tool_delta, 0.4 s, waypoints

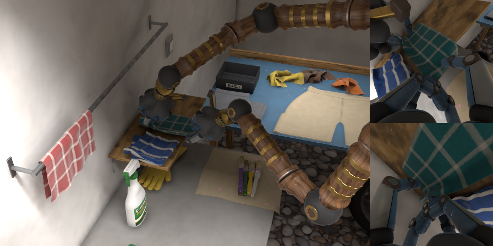R -159 1062 1464, -34 89 29, -38 15 -91, 31, tips 0 -49 177, -26 0 110, 0 2 173, 17 0 141. L 16 1070 1405, -56 68 48, 49 -19 85, 55, tips 0 47 176, -27 0 110, 0 -27 179, 14 0 140. Base. Camera 2206, -1 59 81, 100 1 0

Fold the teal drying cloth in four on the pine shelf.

R489494444491498511498t500502498i500500503m500500500r507500490 L486475472504509537499t500500500i501500504m500500500r506500489 B500500500
